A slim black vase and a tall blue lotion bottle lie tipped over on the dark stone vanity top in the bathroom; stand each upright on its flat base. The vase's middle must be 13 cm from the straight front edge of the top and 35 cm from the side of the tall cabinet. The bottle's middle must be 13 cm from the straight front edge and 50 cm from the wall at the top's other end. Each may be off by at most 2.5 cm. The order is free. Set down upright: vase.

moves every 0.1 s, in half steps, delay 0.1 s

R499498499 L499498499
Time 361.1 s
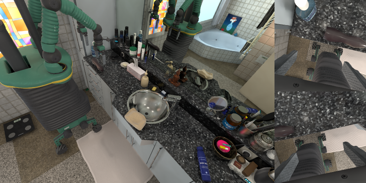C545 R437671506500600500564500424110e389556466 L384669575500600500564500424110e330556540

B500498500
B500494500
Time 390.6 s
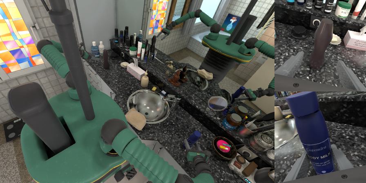C545 R614713351508543590600500491052e554631270 L418690547565554554564500423081e371613443

hold
hold
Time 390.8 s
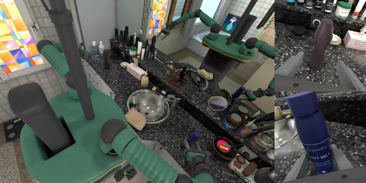C545 R614713351508542590600500491052e554631270 L418690547565554554564500423081e371613443

hold
R499504499500500500530
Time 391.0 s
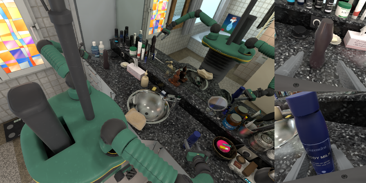C545 R614713351508542590600500491052e554631270 L418690547565554554564500423081e371613443

hold
hold
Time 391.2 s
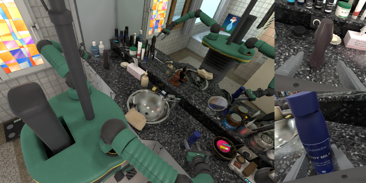C545 R613714351508542590600500491067e554632270 L418690547565554554564500423081e371613443

hold
hold
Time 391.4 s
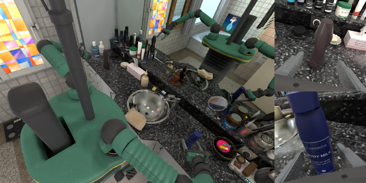C545 R614714352508542590600500491082e554632270 L418690547565554554564500423081e371613443

hold
R498492487
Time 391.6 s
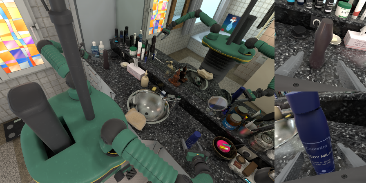C545 R614714352508542590600500491082e554632270 L418690547565554554564500423081e371613443

R497486469
R493476449
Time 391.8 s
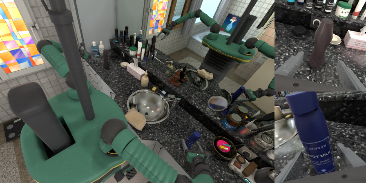C545 R614713350508543590600500491082e553632270 L418690547565554554564500423081e371613443

R490466432500500500500
R492460422
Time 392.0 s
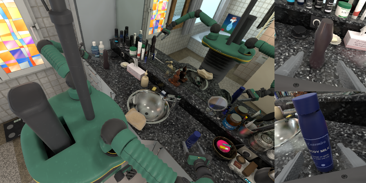C545 R613710344509543590600500491082e552630268 L418690547565554554564500423081e371613443

R492454422
R493452432
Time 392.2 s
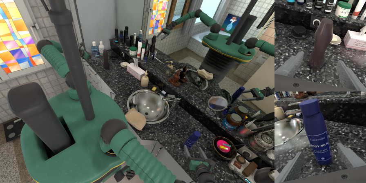C545 R612705334509543590600500490082e548625264 L418690547565554554564500423081e371613443

R493452444
R495454453
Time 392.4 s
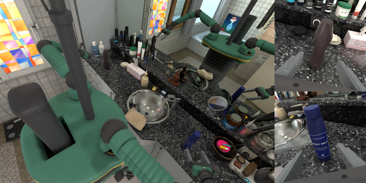C545 R611702329509543590600499490082e546623263 L418690547565554554564500423081e371613443

R497460463
R497472475
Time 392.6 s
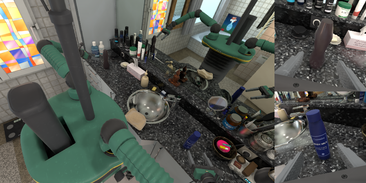C545 R611697325509543590600500490082e544620261 L418690547565554554564500423081e371613443

hold
hold
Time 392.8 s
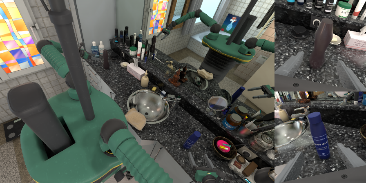C545 R611695323509543590600500491082e543618260 L418690547565554554564500423081e371613443

R500498500
hold
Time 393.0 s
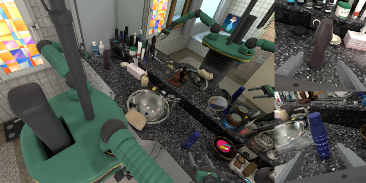C545 R611695323509543590600500491082e543618260 L418690547565554554564500423081e371613443

hold
hold
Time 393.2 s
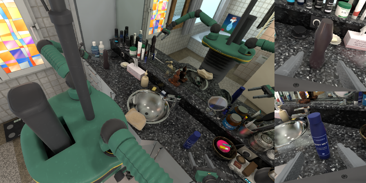C545 R611695323508543590600500491082e543618260 L418690547565554554564500423081e371613443

hold
hold
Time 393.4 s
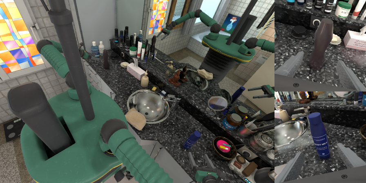C545 R611695323508543590600500491082e543618260 L418690547565554554564500423081e371613443

hold
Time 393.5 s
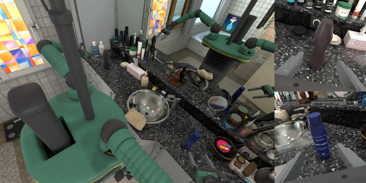C545 R611695323508543590600500491082e543618260 L418690547565554554564500423081e371613443

hold
hold
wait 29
done
